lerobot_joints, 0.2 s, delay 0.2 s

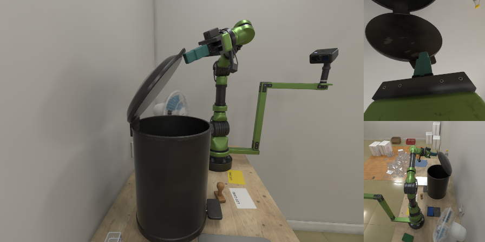R joints -18 -5 -14 81 -85 86 40, 393 -164 545, 46 -79 -40, 86 50 0, 0. Camera 945 -150 503, -96 -5 -26, -6 100 2
{"j1.pos": -17.5, "j2.pos": -5.4, "j3.pos": -14.1, "j4.pos": 80.5, "j5.pos": -85.2, "j6.pos": 86.0, "j7.pos": 39.6, "grip.pos": 0}

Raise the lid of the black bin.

{"j1.pos": -11.1, "j2.pos": -3.6, "j3.pos": -23.5, "j4.pos": 75.6, "j5.pos": -76.4, "j6.pos": 67.2, "j7.pos": 37.3, "grip.pos": 0}
